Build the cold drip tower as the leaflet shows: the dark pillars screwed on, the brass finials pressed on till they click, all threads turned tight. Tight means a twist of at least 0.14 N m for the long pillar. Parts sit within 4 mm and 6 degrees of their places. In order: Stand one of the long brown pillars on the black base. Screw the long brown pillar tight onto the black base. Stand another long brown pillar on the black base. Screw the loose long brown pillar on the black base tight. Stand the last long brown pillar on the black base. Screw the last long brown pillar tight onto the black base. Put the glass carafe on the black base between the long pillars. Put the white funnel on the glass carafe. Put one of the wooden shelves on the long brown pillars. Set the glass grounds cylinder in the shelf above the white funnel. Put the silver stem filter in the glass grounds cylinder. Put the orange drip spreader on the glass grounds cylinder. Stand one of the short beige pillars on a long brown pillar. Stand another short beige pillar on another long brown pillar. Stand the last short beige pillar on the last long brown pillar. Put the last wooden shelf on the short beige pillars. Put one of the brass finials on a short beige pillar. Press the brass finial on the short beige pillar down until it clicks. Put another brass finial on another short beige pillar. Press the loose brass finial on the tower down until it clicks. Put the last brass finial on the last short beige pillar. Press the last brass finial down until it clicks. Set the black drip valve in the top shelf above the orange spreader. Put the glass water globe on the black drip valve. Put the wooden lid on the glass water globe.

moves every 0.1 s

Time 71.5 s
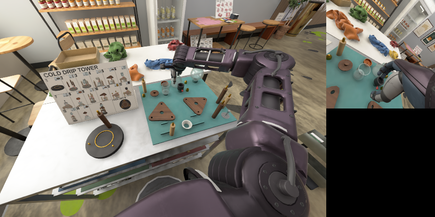C552 R515593373500600500501500600040t512513604i520565605m506566605r492534556l482532550e571542315 E472552

R550500483500512500500
R549500480500511499500
R548500478500511499500
R547500476500510499500
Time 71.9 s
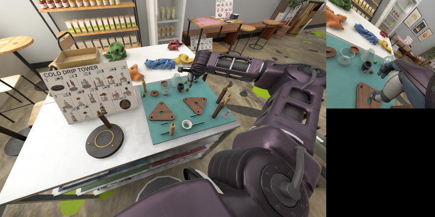C552 R536593365500600501517499598040t512513604i520565605m506566605r492534556l482532550e586545303 E472552

R546500474499510500500
R545500472499510500500
R543500471499510500500
R543501471499510499500
